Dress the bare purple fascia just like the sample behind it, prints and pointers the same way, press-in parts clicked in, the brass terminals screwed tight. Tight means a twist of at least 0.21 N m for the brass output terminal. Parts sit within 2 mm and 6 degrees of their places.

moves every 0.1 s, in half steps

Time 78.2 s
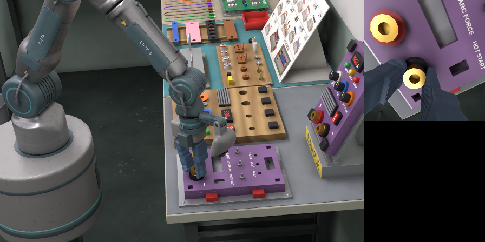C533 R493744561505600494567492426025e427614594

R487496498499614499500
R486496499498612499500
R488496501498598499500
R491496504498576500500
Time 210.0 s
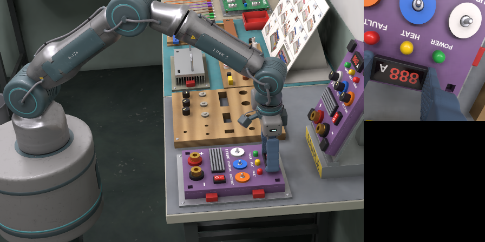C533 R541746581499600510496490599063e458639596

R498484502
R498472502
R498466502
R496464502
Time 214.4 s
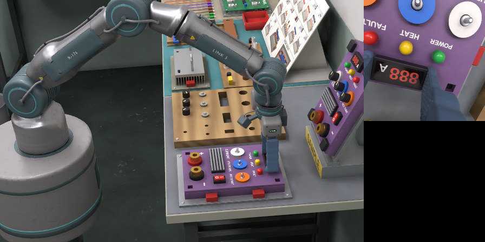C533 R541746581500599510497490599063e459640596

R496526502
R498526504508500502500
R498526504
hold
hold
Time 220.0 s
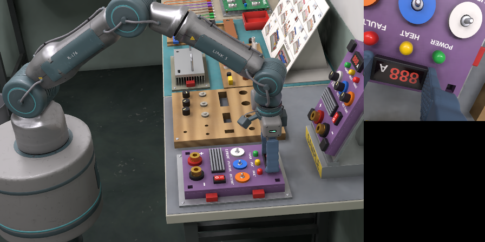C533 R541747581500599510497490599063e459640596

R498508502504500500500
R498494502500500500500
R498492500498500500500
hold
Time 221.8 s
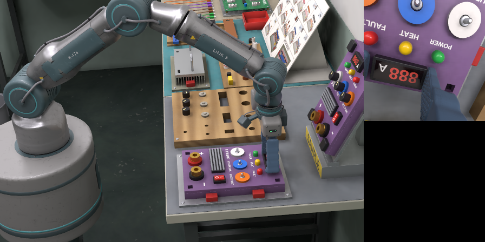C533 R541746581500599510497490599068e458639596

R481466524500508500500
R465468543498516500463
R450472566498526500500
R439478582498532500500
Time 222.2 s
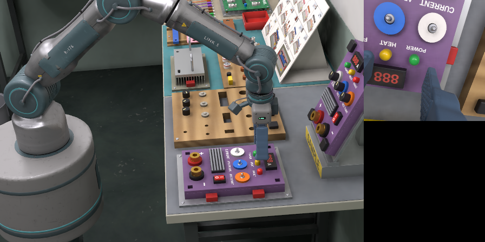C533 R536741587501600509505491599063e452631601

R431484590498534500500
R431488591498534500500
R429492591498536500500
R430494590498536501500
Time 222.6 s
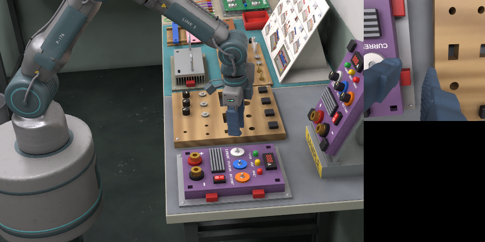C533 R522738605503600507529492595031e440620611

R428496591499536503500
R429498589499534503500
R429500590499534503500
R428502591500536500500
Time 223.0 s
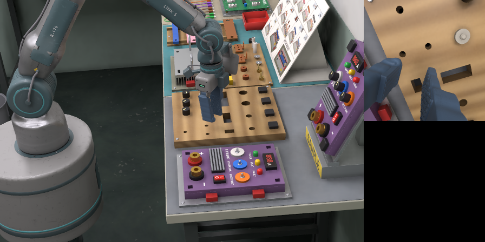C533 R506738626503600504556495583031e431613619

R429504591500536500500
R432508586500534503500
R443512575500528503500
R454516558500522503500
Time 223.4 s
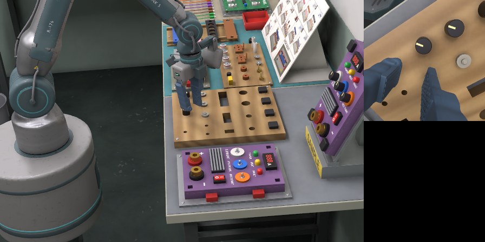C533 R494740642503600502572496569031e423610627

R469516537501516501500
R483514520
R494508508
hold
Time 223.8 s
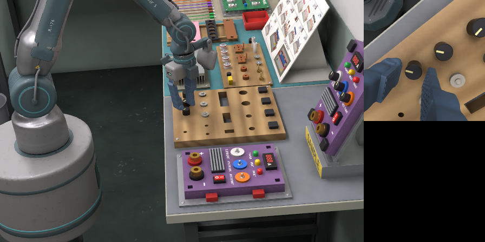C533 R488743649503600502579497562031e423610629

hold
R498498499500502500500
hold
R497498500500500500500
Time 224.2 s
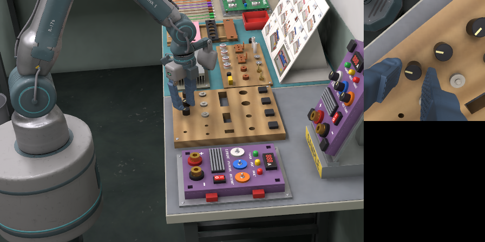C533 R488743649503600502579497561031e423610629

hold
R497506498500496500500
R498516496
R498524496500496500500
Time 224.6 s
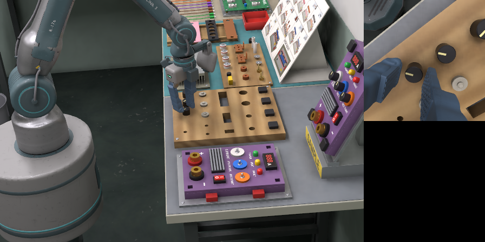C533 R488745649503600502578497563031e425611629

R498524499
R497518497
R496510499
R497502497
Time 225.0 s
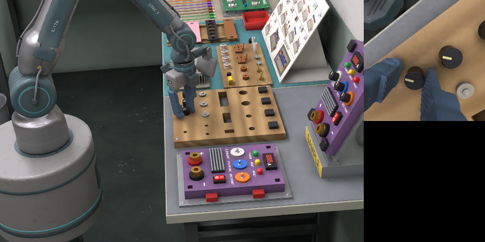C533 R488749649503600502577497563031e427612630

hold
R498498499500500500482
hold
hold
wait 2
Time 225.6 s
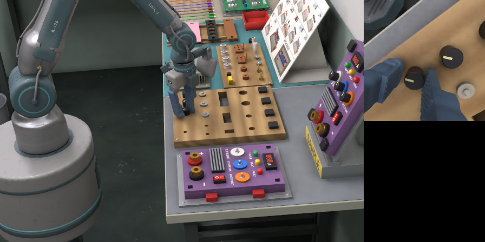C533 R488750648503600502577497563029e427612630

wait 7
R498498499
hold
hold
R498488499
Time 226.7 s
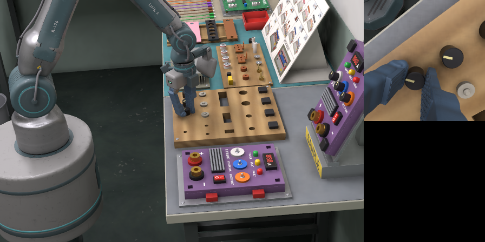C533 R488749648503600502577497563023e427612630

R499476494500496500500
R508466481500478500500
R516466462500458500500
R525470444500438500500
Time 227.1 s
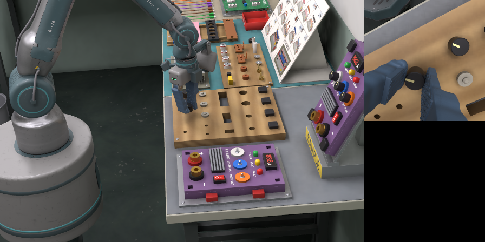C533 R490743643502600503562496578024e425611627

R529476434500426500500
R531480429500420500500
R531482428498420501500
R531484429497420499500
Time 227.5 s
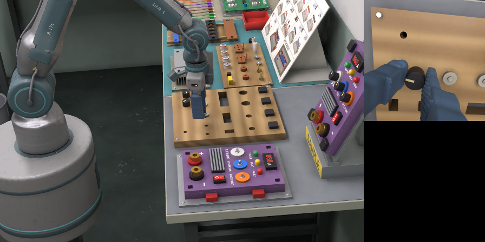C533 R497740629500600504510496599023e426611621

R532486429498418498500
R532488429498418500500
R531490429498418500500
R532492430498418499500
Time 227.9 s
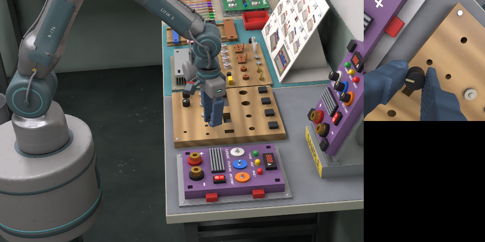C533 R504738614499600504453496588023e431613615

R531492430498418499500
R530494429497418501500
R532494430498418499500
R531498431500420500500
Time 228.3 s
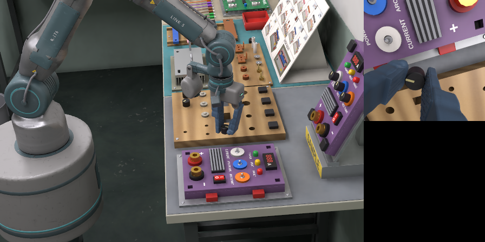C533 R511737601497600503415496553023e436617609

R529500434498422501500
R526506440497432499500
R520510453498444499500
R511512470500462498500
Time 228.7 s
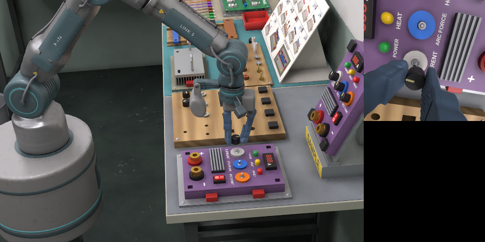C533 R517739588496600501400496502023e441621604

R505514486500480500500
R502508494
R500502500498498500500
hold
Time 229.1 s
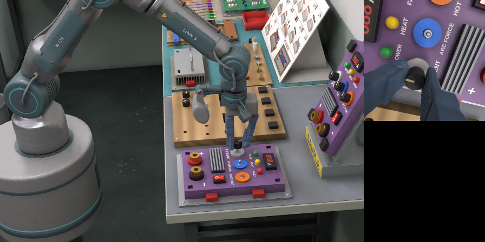C533 R518741586496600501400496497023e443623602

hold
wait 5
R496500502
R496506502
R496510502
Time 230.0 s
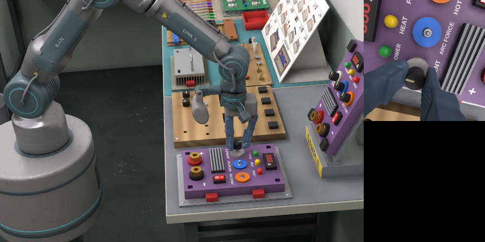C533 R517742587496600501400496497023e443623603

R496510502
R498506502
hold
hold
hold
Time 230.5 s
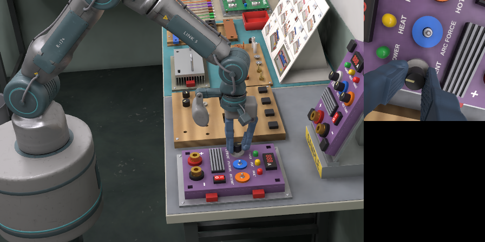C533 R517744587496600501400496497023e444624603

R498504500
R498512500
R498518502
R498520502
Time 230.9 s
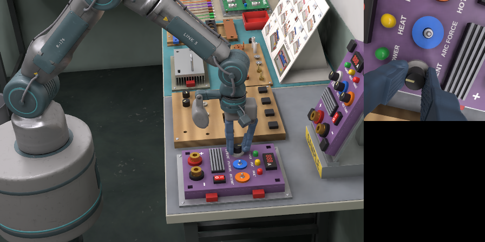C533 R517745587496600500400497497023e445624602

hold
R496520502
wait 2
R496504502
R496492502
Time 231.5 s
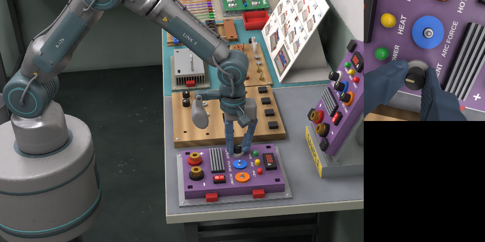C533 R517745587497600500400497497023e445624602

R496488502
R496490502500500500500
hold
R496494502
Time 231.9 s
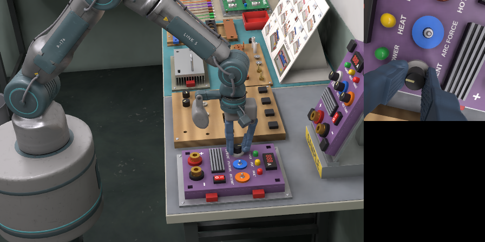C533 R517745587496600501400496497023e444624602

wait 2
R498496502
R498498502500500500510
R498498502500500500505
hold
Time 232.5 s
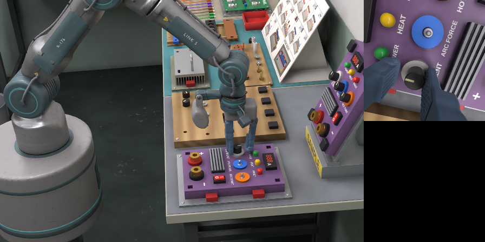C533 R517745587496600501400496497030e445624602

hold
R498498500
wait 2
R496486502
R494474504
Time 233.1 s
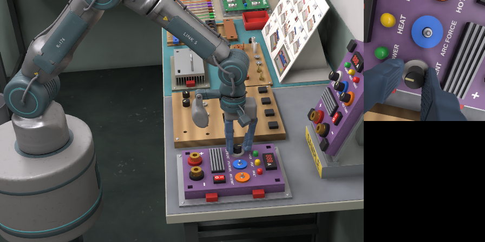C533 R517744587496600501400496497028e444624602

R487462522500502500500
R481462543500506500503
R472468571500512500500
R463478590500518500500
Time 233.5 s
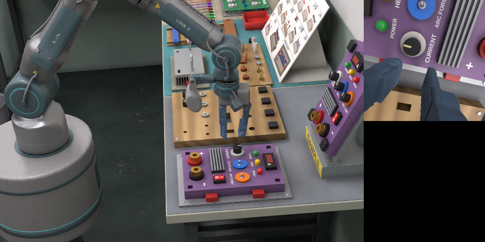C533 R514738595496600501400496501031e439619607

R458486603500518500500
R457490604500518500500
R459494606500520500500
R458496606502520500500
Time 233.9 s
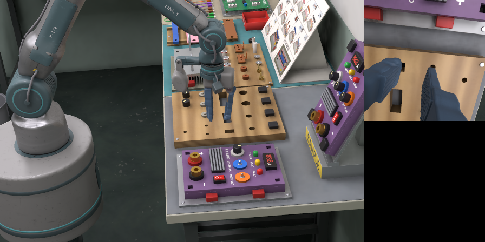C533 R504736619497600500402497517031e432614616

R458498606502518500500
R458500606502518500500
R459502608502520500500
R458504606502520501500
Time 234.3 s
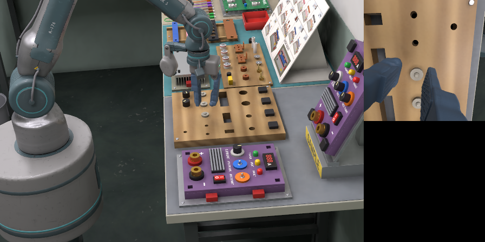C533 R496736641497600500405497531031e426611625

R459506606502518501500
R458508605502518499500
R458510604502518499500
R461512599503518501500
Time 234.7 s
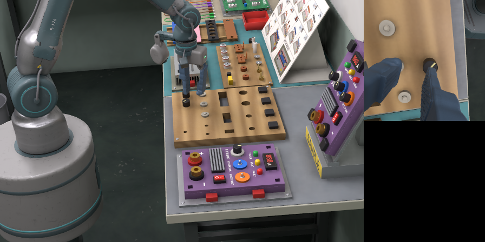C533 R488738659498600500409498541031e423611633

R466516584503516501500
R473518567503512501500
R482518543
R492516523503504501500
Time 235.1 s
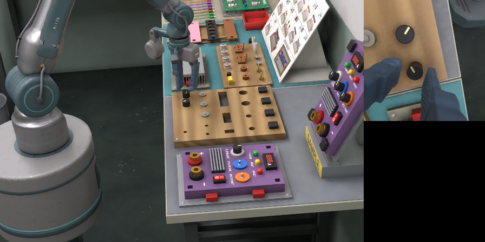C533 R483742674497600501413497549031e424613640

R497508506
hold
hold
hold
hold
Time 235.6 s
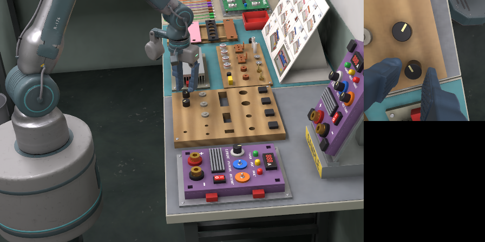C533 R483743675497600502413496550031e424613640

hold
hold
R499498498
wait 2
R501506497
R501516497
R501524497500498500500
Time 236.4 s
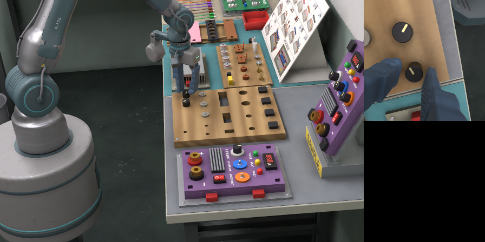C533 R483745675497600502413496550031e426614641

R499526498
R501518497
R501510497
hold
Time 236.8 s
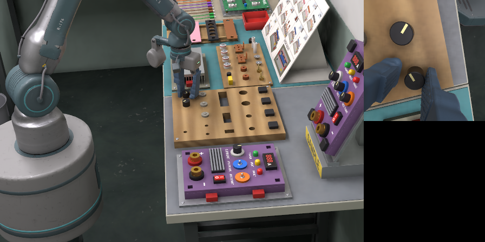C533 R483750674497600502413496549031e428616642

hold
R499498498499500498482
hold
hold
hold
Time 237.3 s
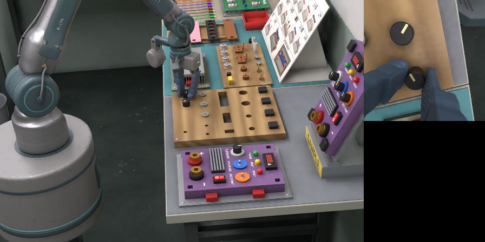C533 R483750674497600501413497549023e428616642

hold
hold
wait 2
R499486498
R500474496
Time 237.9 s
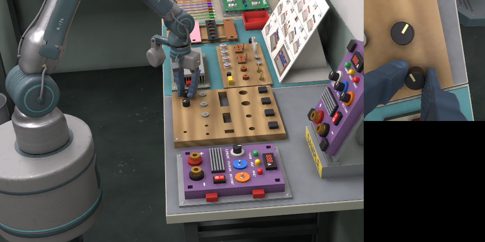C533 R483749674497600501413497549023e428615642

R507464475500492500500
R514462448501482502500
R527464419501472502500
R532472402498466501500
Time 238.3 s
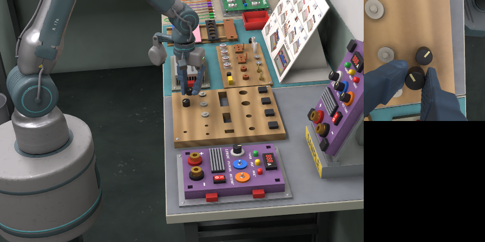C533 R488741662497600502407496536023e425612636

R534480392497462499500
R534484391497460499500
R534486389498460499500
R536486391498460500500
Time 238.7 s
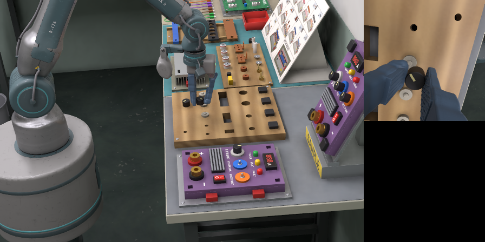C533 R494739643497600501401497511023e426611626

R535488391498460500500
R535490390498460500500
R535492391496460500500
R535494391496460500500
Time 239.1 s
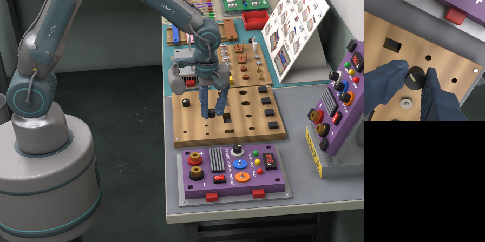C533 R503736618496600500402496479023e430613618

R535496392498460500500
R535496391498462500500
R535498392498462499500
R534500393498460499500
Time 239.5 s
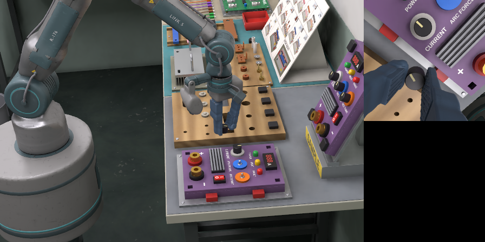C533 R510736595496600500412496453023e435616609

R534502394496460498500
R533504396497462498500
R529506411498468499500
R524510427498474499500
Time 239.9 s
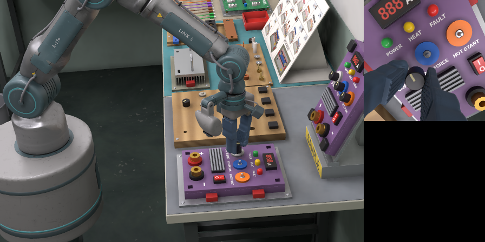C533 R516737577497600499425497433023e441622599

R514514454498482499500
R505516477499490499500
R501508493
R500502500
